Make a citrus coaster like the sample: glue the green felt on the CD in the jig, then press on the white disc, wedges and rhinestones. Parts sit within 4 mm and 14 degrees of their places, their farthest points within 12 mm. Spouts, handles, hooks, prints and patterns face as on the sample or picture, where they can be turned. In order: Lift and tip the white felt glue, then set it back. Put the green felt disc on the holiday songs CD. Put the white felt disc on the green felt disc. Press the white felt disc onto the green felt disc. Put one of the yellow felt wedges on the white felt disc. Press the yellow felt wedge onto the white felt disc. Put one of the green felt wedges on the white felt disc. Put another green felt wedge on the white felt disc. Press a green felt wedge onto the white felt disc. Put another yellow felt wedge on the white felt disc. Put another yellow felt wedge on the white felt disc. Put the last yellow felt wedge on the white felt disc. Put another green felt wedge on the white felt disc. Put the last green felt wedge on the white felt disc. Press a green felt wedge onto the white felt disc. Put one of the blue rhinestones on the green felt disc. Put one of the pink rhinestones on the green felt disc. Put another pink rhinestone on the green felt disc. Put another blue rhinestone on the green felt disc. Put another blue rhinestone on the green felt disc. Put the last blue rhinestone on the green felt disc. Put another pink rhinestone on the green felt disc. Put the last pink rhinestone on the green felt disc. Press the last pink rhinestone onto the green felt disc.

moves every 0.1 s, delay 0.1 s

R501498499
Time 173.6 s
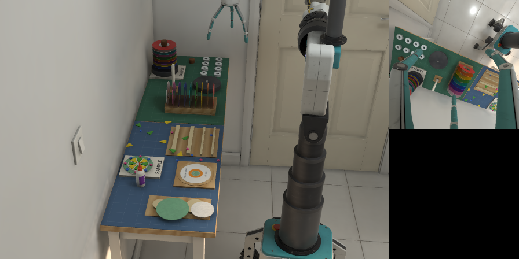C534 R535752820500600500479500402175t500404700i583548700m417548700e625699817

R500499499
R499500498500499501500
R496502497500498502500
R494504496500497503500
R490506495499496504500
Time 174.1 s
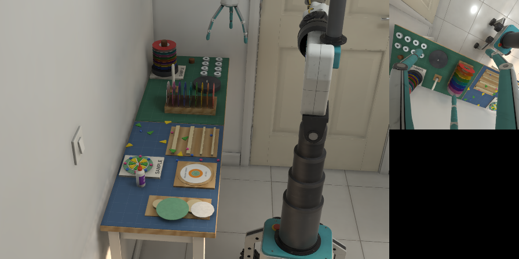C534 R534753820499600500481500402175t500404700i583548700m417548700e625699817

R487508494499495505500
R483510494499494506500
R480512493499492507500
R477514491499490509500
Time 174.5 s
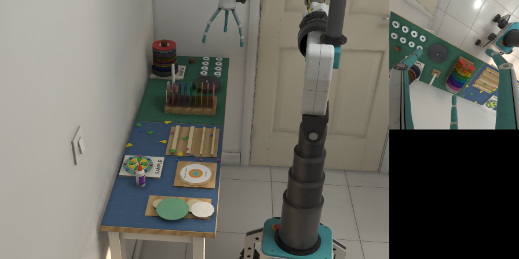C534 R529757818493600498488497401175t500404700i583548700m417548700e625700817

R474515490499489511500
R472516488499488512500
R470517487500487513500
R468519485500486514500
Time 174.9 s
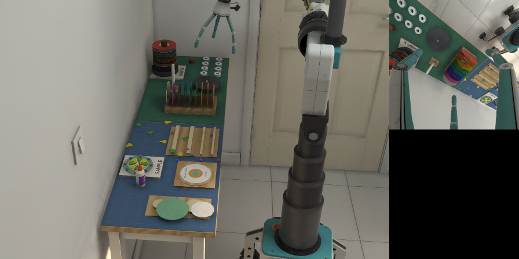C534 R518763815480598495503495400175t500404700i583548700m417548700e624701818

R467519483500484515500
R466519481501483516500
R466520479502482517500
R466520476502481519500
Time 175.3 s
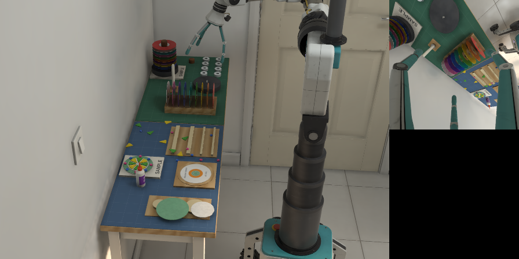C534 R504770809464593490524499403175t500404700i583548700m417548700e622703818

R466519473503479520500
R468518470504478521500
R470518467505478522500
R473517464505478524500e497507501
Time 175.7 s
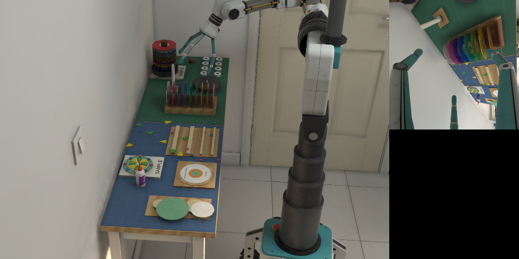C534 R490777799446582481547511413175t500404700i583548700m417548700e621706818

R477515460506477525500e496507501
R481511457506477526500e496506501
R485509454506477527500e495506501
R490505452506478529500e494506501
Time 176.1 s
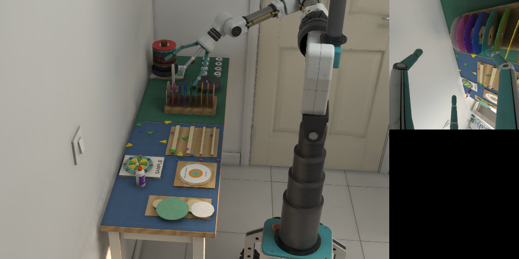C534 R480782784431565469564535431175t500404700i583548700m417548700e619709818

R494499450507479531500
R495489446506479534500i492491505
R494477440505479538500i483483510e484507501
R491459429503477544500i474471517e476506501
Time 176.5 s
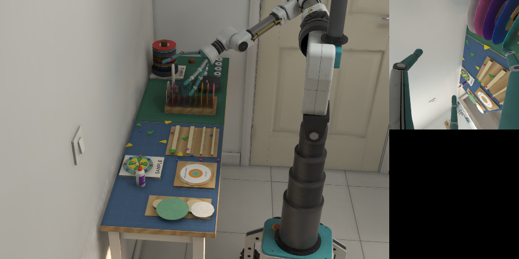C534 R480780768422544455563562452175t500404700i604574684m417548700e618711818

R494440417501473548500i486483508e468508500
R505423412500470547500i500499500e468509499
R517419414498468540500i505504498e466511497
R525423417499466534500e464510496
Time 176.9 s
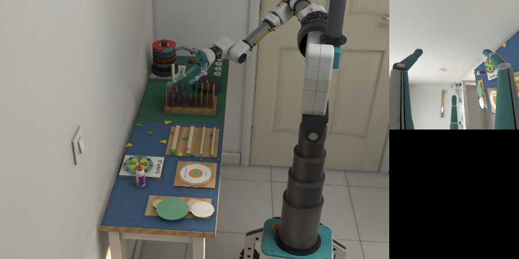C534 R477755737429502430532590471175t500404700i580545701m417548700e608713818

R534433422501465529500i502502499e464508495
R544444426503464526500e463506494
R552458432506464523500e465506493
R558472439509464520500e464506491
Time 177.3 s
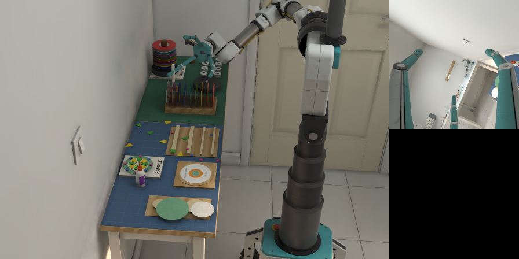C534 R493730707468485406507598481175t500404700i583548700m417548700e595716817

R560487448513465519500e465505490
R561500457516466518500e467503490
R559511466519467518500e467502489
R555521475521469518500e470503489
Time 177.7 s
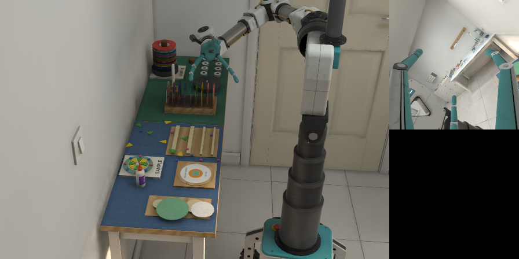C534 R517727688514499401489599498175t500404700i583548700m417548700e581718813

R548529484522472518500e470502487
R540535492524474518500e471501487
R531538499525477518500e473501487
R520539505526480519500e473499486
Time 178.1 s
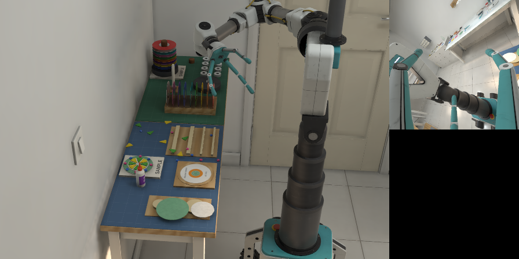C534 R537740684543532416464592517175t500404700i583548700m417548700e570718809

R509539510526483519500e475498486
R500537513526486519500e476497486
R492534515525488518500e478498487
R485530517524491518500e480498487
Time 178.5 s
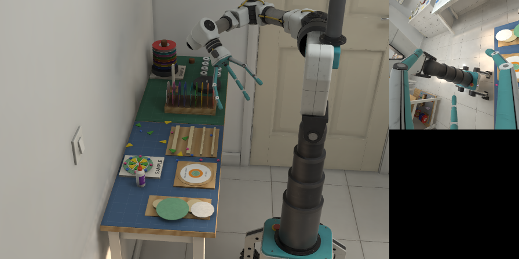C534 R540757690547566441440572534175t500404700i583548700m417548700e560718803

R480525517523494518500e482497488
R476520517522496517500e483497488
R473515516520498517500e485497489
R471511515518499516500e487498490
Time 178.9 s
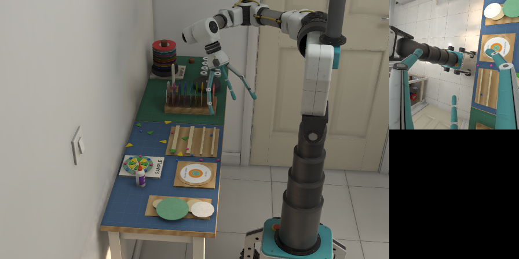C534 R531768699534588467424546546175t500404700i583548700m417548700e552717798

R471507514516501515500e489498491
R473504512514502514500e490498491
R474501510513502513500e491498493
R477499509511502511500e492498493
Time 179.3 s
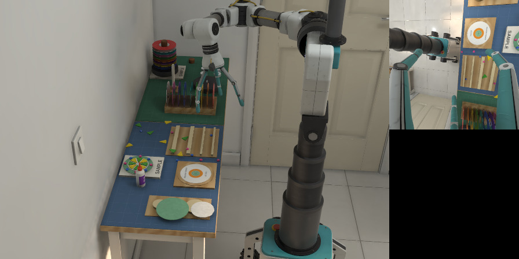C534 R519771705516598485418522553175t500404700i583548700m417548700e547717794

R479497507510502510500e493498494
R483497506508503508500e495498496
R486497504506502507500e496499496
R490497503504502505500e499500499
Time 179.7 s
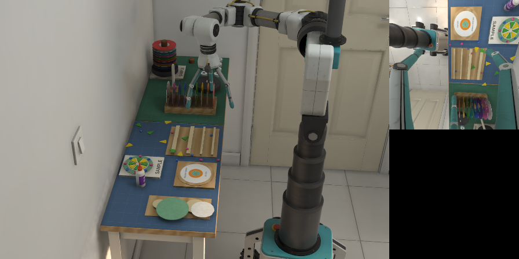C534 R511771709505600496418506557175t500404700i583548700m417548700e543716791

R493497502503501504500
hold
hold
hold
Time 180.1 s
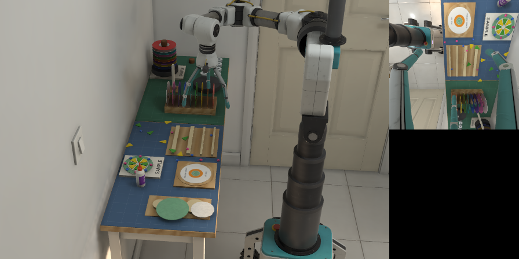C534 R508771710500600500419500559175t500404700i583548700m417548700e542715790

hold
hold
R501499498
R502498497
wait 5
Re501503502
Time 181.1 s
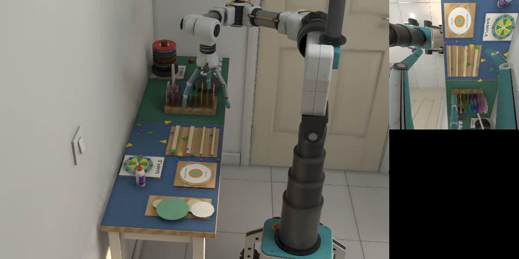C534 R508770710500600500419500559175t500404700i583548700m417548700e542715790

R501498499e500506502
Re499508501
Re498508501
Re497510501
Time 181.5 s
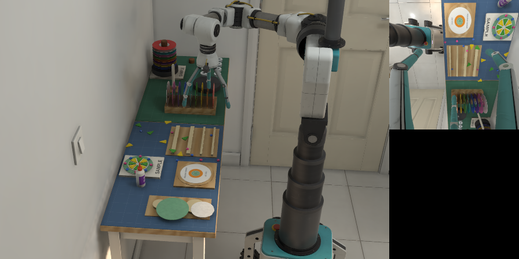C534 R508770710500600500419500558175t500404700i583548700m417548700e541717790

Re496512501
Re495513501
Re494513501
Re494514500
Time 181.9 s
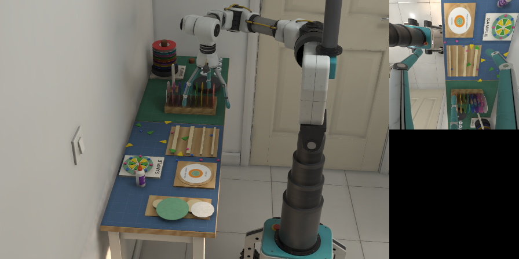C534 R508770710500600500419500559175t500404700i583548700m417548700e539721790

Re494513500
Re494513500
Re493513500
Re492514500
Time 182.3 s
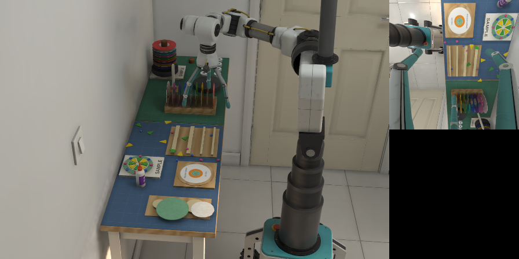C534 R508770710500600500419500559175t500404700i583548700m417548700e536725789

Re492514500
R501499499e493512500
Re495510500
R501500498
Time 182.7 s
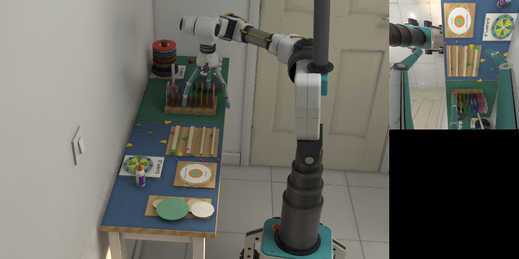C534 R508770710500600500419500559175t500404700i583548700m417548700e533730788

Re499506501
R501500498
hold
hold
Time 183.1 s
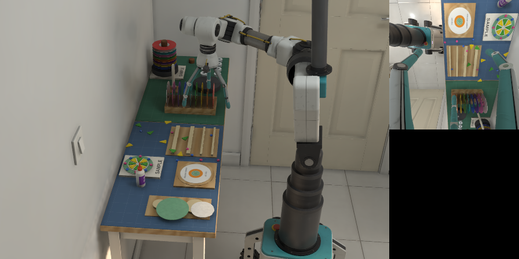C534 R508770710500600500419500559175t500404700i583548700m417548700e532732788

hold
B500503500
B498514500
B497529500
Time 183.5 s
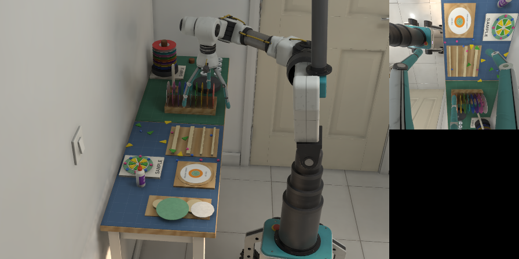C534 R508770710500600499419501559175t500404700i583548700m417548700e531732788

B496541500
B496543500
B496535500
B498518500
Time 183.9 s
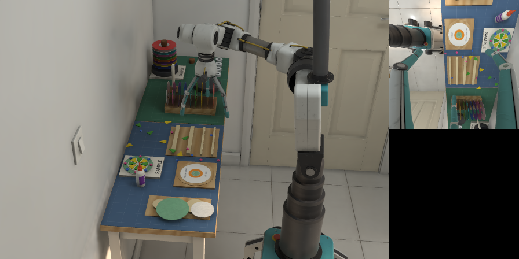C534 R506770691500600500419500558175t500404700i583548700m417548700e528731770

hold
hold
hold
hold
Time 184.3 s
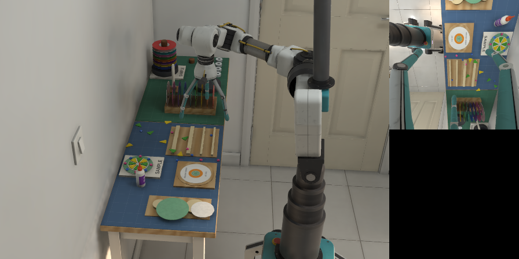C534 R506770690500600500419500559175t500404700i583548700m417548700e530732769

hold
hold
hold
hold
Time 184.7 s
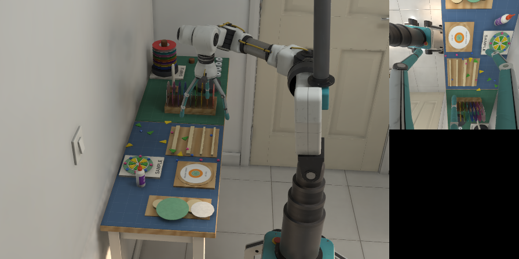C534 R506770690500600500419500558175t500404700i583548700m417548700e529732768

hold
hold
Rt500503499i496498499m503498499 B500500500
Rt500513503i486492504m514492504
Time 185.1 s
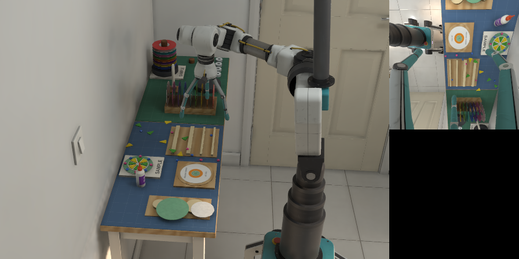C534 R506770690500600500419500559175t500404700i583548700m417548700e529732768

Rt500514503i477487506m523487506
Rt500515502i477487505m523487505
Rt500511501i477487504m523487504
Rt500510500i477487502m523487502
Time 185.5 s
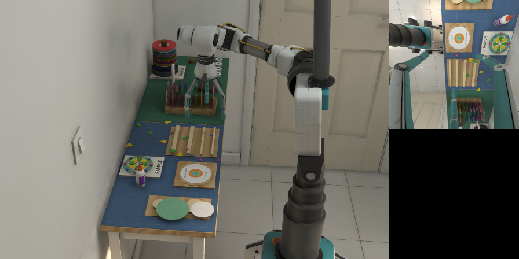C534 R506770690500600500419500559129t500422702i558533705m442534705e529732768

Rt500511499i477487500m523487500
Rt500510499i477487499m523487499
Rt500510499i478487497m522487497
Rt500511498i482490496m518489496
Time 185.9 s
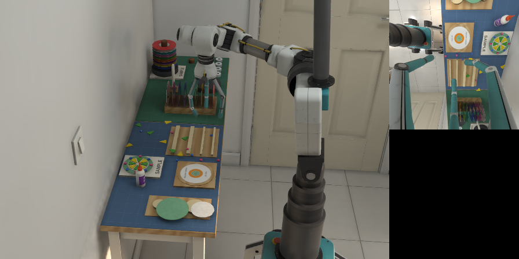C534 R506770690500600500419500559075t500435701i529517706m471517706e529732768

Rt500510498i488493496m512493496
Ri493496496m508496496
hold
R500500498500500501500
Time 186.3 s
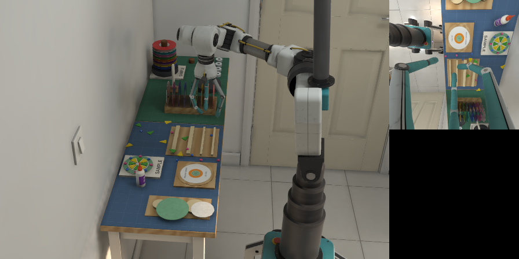C534 R506770690500600500419500559042t500447699i513507700m487508701e529732768

R493505495498503505500e506499507
R485512491495506510500e510502511
R474521486491509517500
R467529482488511522500
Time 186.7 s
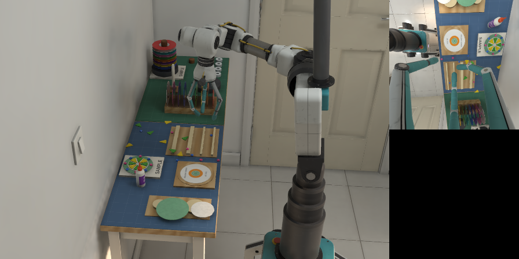C534 R501773688492600496422496562041t500447699i512507700m489507700e530731769

R462533480486512524500
R460534479484513524500
R460535479483512524500
R459536479482512524500
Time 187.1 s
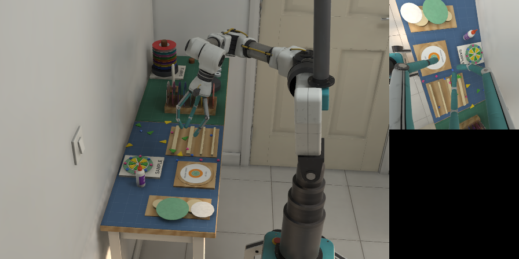C534 R485785680462591483435487575041t500447699i512507700m489507700e535740773

R459536480481511524500
R459536480480511524500
R459537481479510524500
R460537481479508523500
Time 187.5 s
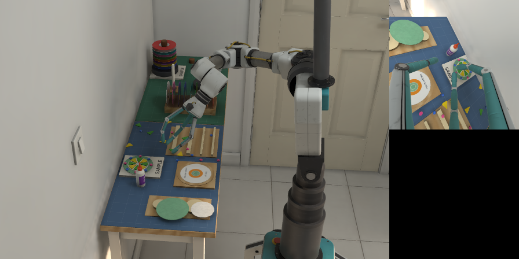C534 R468797672435570471451490586041t500447699i512507700m489507700e542756776

R465538484481506519500
R473538486485505515500
R484532491491503510500
R494523495
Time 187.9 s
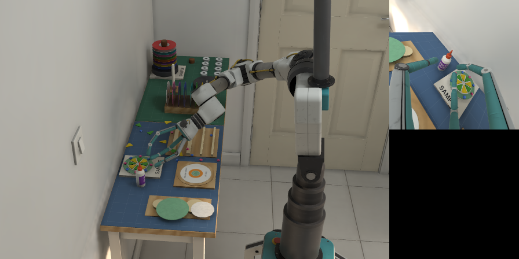C534 R454810666419547464459499591041t500447699i512507700m489507700e550775774

R499512498
R500505499
hold
hold
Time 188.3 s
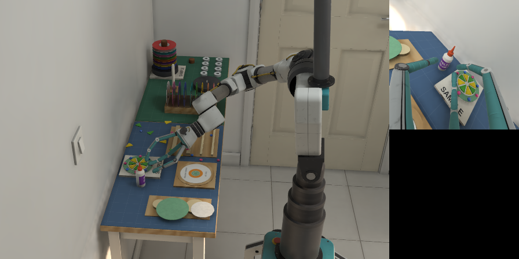C534 R453814666418544464459500591041t500447699i512507700m489507700e553781772

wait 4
R500498499
hold
hold
hold
R496503496
R491507493
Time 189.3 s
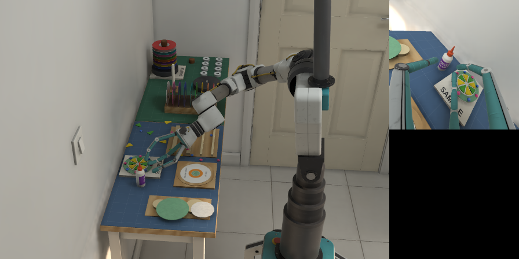C534 R453814666418544464460500591041t500447699i512507700m489507700e553781772

R486511490499500500500
R485512489
R486511488
R488509489e495509489
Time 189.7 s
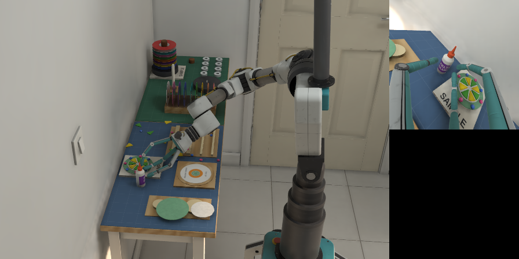C534 R448818663418544463460500591041t500447699i512507700m489507700e551783768

R491506490e497510490
R494504492e500509492
Re501505495
hold
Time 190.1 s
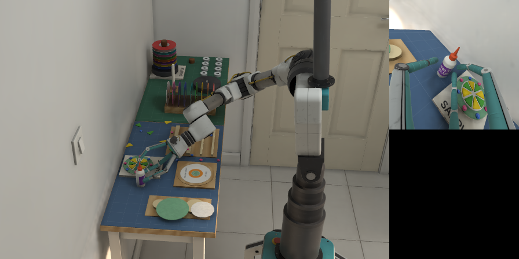C534 R444821660418544463460501591041t500447699i512507700m489507700e549787764

hold
hold
Rt500505500i495497500m505497500
hold
Rt500505500i495497500m505497500
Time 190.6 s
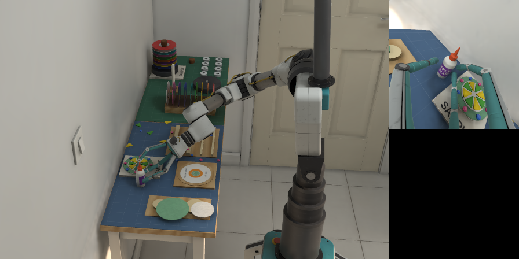C534 R444821659418544463460500591035t500449699i509506700m491506700e549788764

Rt500505500i495497500m505497500
Rt500505500i495497500m504497500
Rt500505500
Rt500505500
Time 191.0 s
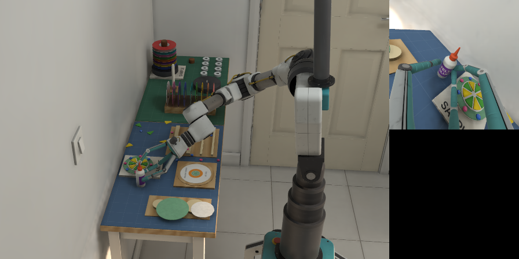C534 R444821659418544463460500591024t500456699i505502700m495502700e549788764

Rt500505500m503499499
Rt500505500
Rt500505499i490495496m510495496
Rt500511498i483490492m517491492
Rt500517496i476487488m524487488
Rm523488488
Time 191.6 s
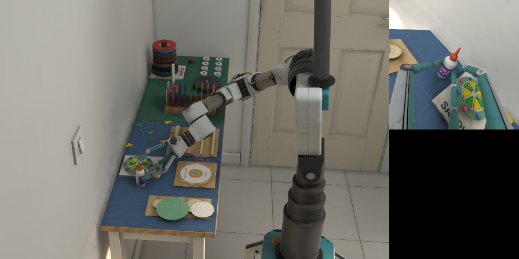C534 R444821660418544463460500591020t500460699i504502700m496502700e549788764

Ri476487488m524487488
Rt500516497
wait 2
R501491499
R501483498499500499500
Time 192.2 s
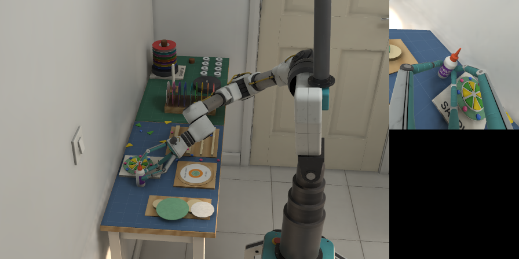C534 R444821659418544463460500591018t500462699i504502700m496502700e549788764

R505478498490505496500
R510480498480510492500
R515487498471515488500
R518493498465518486500
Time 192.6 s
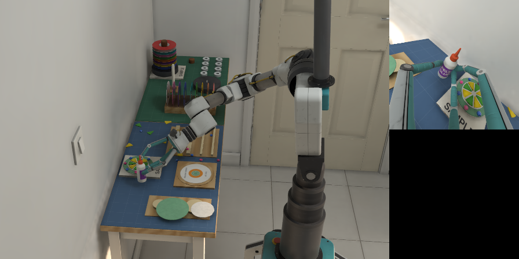C534 R446814659418543463467517593018t500462699i504502700m496502700e550788764

R519498498463519485500
R519499498462519485500
R518499499462519485500
R518500498461519485500
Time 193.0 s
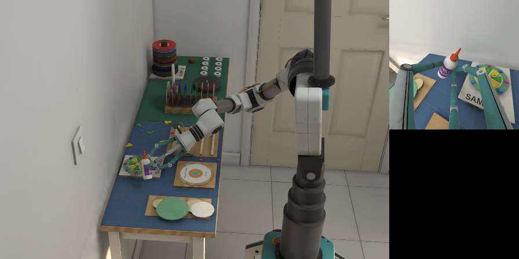C534 R453813659417541462496563578018t500462699i504502700m496502700e561800759

R519499498461518485500
R519499498461518485500e539530477
R519499499462518485500e540528474
R519499498462518484500
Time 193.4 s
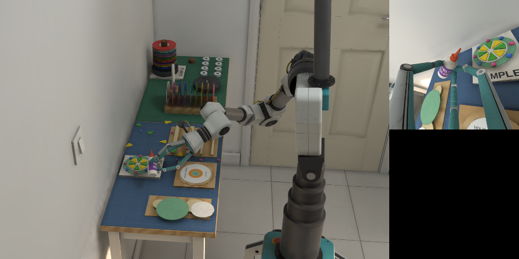C534 R459813658416539462525590536018t500462699i504502700m496502700e575813751

R519499498461517484500
R518499498461517485500
R518499498461517485500
R518499498461517484500
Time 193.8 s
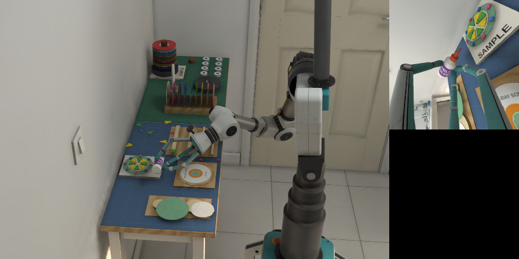C534 R466813658415536461545587483018t500462699i504502700m496502700e590823738

R519499498461516484500e543513456
R519500498461516484500e543509455
R519499498461515484500
R518499498461515484500
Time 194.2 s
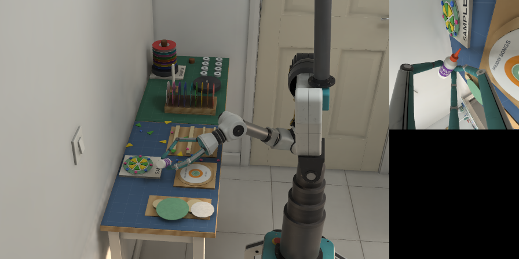C534 R473813658414534461552556435018t500462699i504502700m496502700e606828721

R517499498463514485500
R516501498467513487500
R512503499475510490500
R508506499484506494500
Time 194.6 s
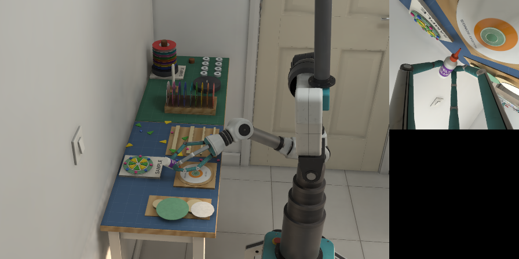C534 R479813657414532461545510411018t500462699i504502700m496502700e620828702

R503504499492503497500
R502502499
hold
hold
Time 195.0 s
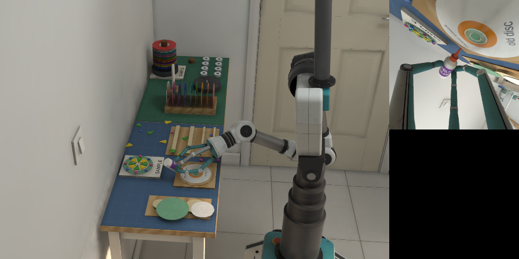C534 R480814657413531461541499409018t500462699i504502700m496502700e625827697

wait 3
R502504497
R504508494
R509507488e511497500
R513503484
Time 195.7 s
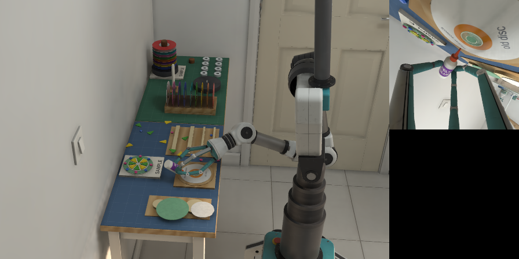C534 R481816656413531461541499409018t500462699i504502700m496501700e626826697

R518501484
R520499487
R523499492e526490491
R524499497e529488489
